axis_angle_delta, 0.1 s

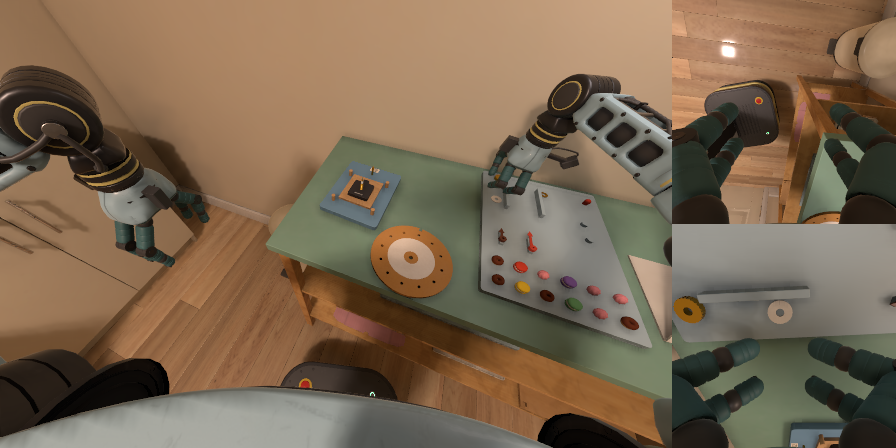R 592 -352 55, 3 12 -99, -95 32 1, 34, tips 19 -25 110, 19 25 110, -19 25 109, -19 -25 109. L 324 315 120, 0 0 -100, 98 -18 0, 79, tips 19 47 131, 19 -48 131, -19 -48 131, -19 48 131. Base. Camera 127 8 453, 60 6 -80, 11 -99 0

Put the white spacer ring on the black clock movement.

right position: 0.3 -0.7 -2.6; rotation: -0.04 -0.20 0.98 1.9; gripper: 3.4; thumb: 0.0 0.0 0.0; index: 0.0 0.0 -0.1; middle: 0.0 0.1 0.0; ring: 0.0 -0.1 0.0
left position: 0.0 0.0 0.0; gripper: 7.9; thumb: 0.0 0.0 0.0; index: 0.0 0.0 0.0; middle: 0.0 0.0 0.0; ring: 0.0 0.0 0.0
base: 0.0 0.0 0.0
